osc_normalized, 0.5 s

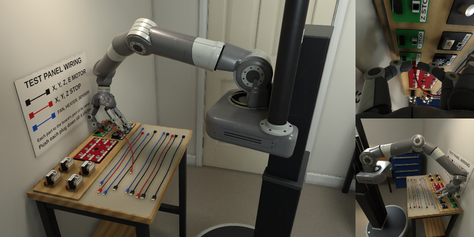R 737 33 41, -5 27 -96, -98 -22 -1, 10, tips 0 -18 157, 30 125 157, 0 16 160, -30 122 159. Base. Camera -155 898 694, 43 -78 -45, -88 -48 -1

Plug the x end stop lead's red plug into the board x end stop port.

[-0.005, 0.028, -0.015, 0.000, 0.000, 0.000, 0.87, 0.000, 0.011, -0.001, 0.000, 0.000, 0.000, 0.000, -0.013, 0.000, 0.000, 0.000, 0.000, 0.000, 0.000, 0.000]
